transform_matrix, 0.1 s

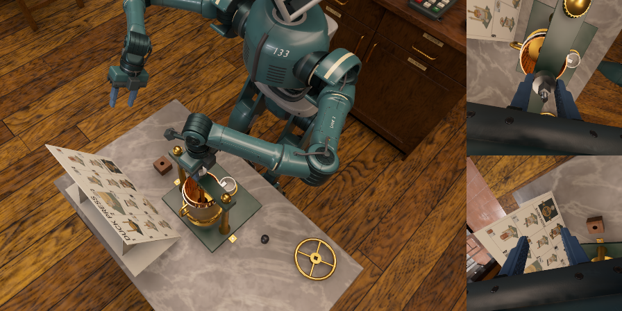R 511 -241 269, 49 -1 -87, -85 20 -49, 50. L 494 123 282, 0 0 -100, -99 -12 0, 33. Base. Camera 782 502 1178, -38 -34 -86, -72 70 4
right matrix: -0.175 -0.852 0.494 0.511 -0.980 0.197 -0.007 -0.241 -0.091 -0.486 -0.869 0.269; gripper: 0.050
left matrix: 0.122 -0.993 0.000 0.494 -0.993 -0.122 0.003 0.123 -0.003 -0.001 -1.000 0.282; gripper: 0.033
base: 0.000 0.000 0.000

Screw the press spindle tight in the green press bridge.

right matrix: -0.175 -0.852 0.494 0.511 -0.980 0.197 -0.007 -0.242 -0.092 -0.486 -0.869 0.269
left matrix: -0.346 -0.938 0.002 0.494 -0.938 0.346 0.002 0.122 -0.002 -0.001 -1.000 0.282; gripper: 0.030
